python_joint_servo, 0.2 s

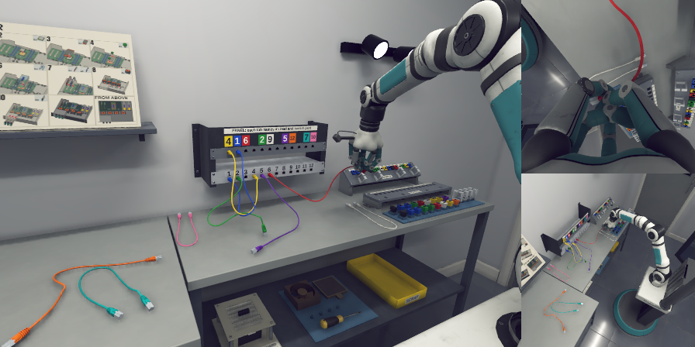R joints 22 31 78 -1 59 58, 678 -249 1067, 20 -10 -97, 18 -97 14, 7, tips 0 1 138, -14 4 115, 6 15 140, -7 16 141, 21 7 90. Torso joints 653. Base. Camera -11 447 1308, 87 -40 -27, -41 -91 2
arm.servo_j([0.377, 0.533, 1.359, -0.023, 1.024, 1.004])
arm.gripper.move(0.007)
arm.move_thumb(0.000, 0.001, 0.138)
arm.move_index(-0.014, 0.004, 0.115)
arm.move_middle(0.006, 0.015, 0.140)
arm.move_ring(-0.007, 0.016, 0.141)
arm.move_little(0.021, 0.007, 0.090)
torso.move(0.653)
base.move(0.000, 0.000, 0.000)

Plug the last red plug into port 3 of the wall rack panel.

arm.servo_j([0.364, 0.498, 1.363, -0.032, 1.036, 1.301])
arm.gripper.move(0.000)
arm.move_thumb(0.000, 0.017, 0.122)
arm.move_index(-0.018, 0.006, 0.108)
arm.move_middle(0.002, 0.004, 0.135)
arm.move_ring(-0.005, 0.004, 0.135)
arm.move_little(0.020, 0.007, 0.093)
